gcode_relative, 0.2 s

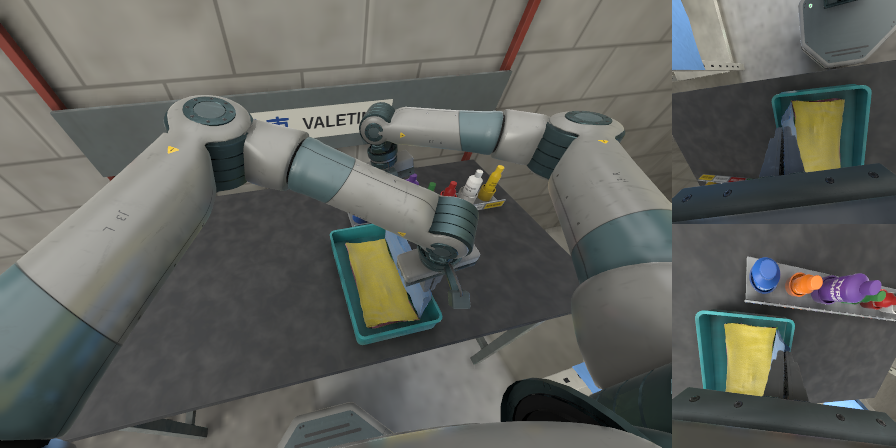R 601 -278 159, -14 -23 -96, 1 -97 23, 3. L 369 -279 159, 14 -23 -96, -1 97 -23, 3. Base. Head -12 48. Camera 133 -20 680, 65 -14 -75, -21 -98 0

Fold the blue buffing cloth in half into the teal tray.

T1 G91 G1 X0.6 Y11.5 Z-12.0 A-1.0 B0.0 C0.0 S5.8
T2 G91 G1 X-0.2 Y10.7 Z-11.2 A-0.9 B0.0 C0.0 S5.9
